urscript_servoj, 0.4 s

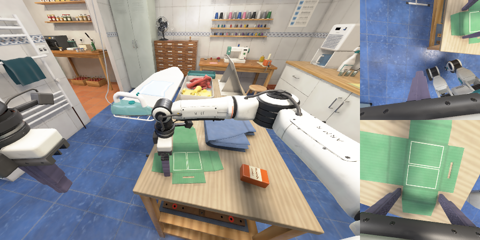R joints 89 20 -96 89 -91 83 -7, 472 -52 852, 0 1 -100, -97 23 0, 116. L joints 94 54 -72 122 104 -107 58, 360 219 1006, 0 0 -100, -21 -98 0, 0. Torso joints 330. Base. Camera 154 -22 1313, 77 -21 -61, -26 -97 0
servoj([1.5453, 0.3407, -1.6737, 1.5530, -1.5924, 1.4526, -0.1291]) # right
rq_move(24) # right
servoj([1.6426, 0.9446, -1.2562, 2.1313, 1.8111, -1.8641, 1.0206]) # left
rq_move(255) # left
set_torso([0.330])
set_base([0.000, 0.000, 0.0000])

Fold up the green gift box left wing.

servoj([1.5843, 0.4297, -1.6475, 1.6677, -1.6035, 1.4431, -0.3260]) # right
servoj([1.6620, 0.8885, -1.3295, 2.0979, 1.7815, -1.8141, 1.0336]) # left
rq_move(254) # left
set_torso([0.331])
